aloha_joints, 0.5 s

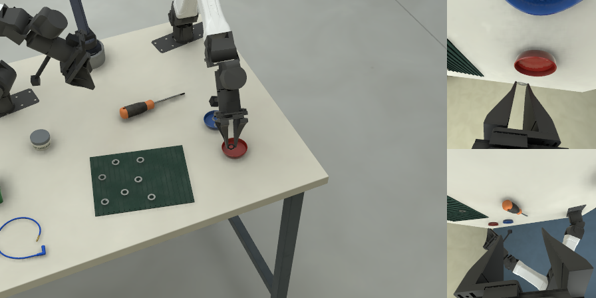R joints 50 -42 145 26 78 -16, 207 -85 121, 33 72 -61, -93 35 -8, 75. L joints 16 30 92 16 86 -4, 561 143 48, 63 -26 -73, 38 92 -1, 19. Camera 1583 -594 1398, -55 39 -74, 55 83 2
[0.284, 0.522, 1.599, 0.276, 1.493, -0.072, 0.26, 0.874, -0.732, 2.526, 0.451, 1.355, -0.271, 1.00]

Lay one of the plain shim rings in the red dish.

[0.261, 0.522, 1.632, 0.231, 1.475, -0.090, 0.25, 0.874, -0.732, 2.526, 0.451, 1.355, -0.271, 1.00]
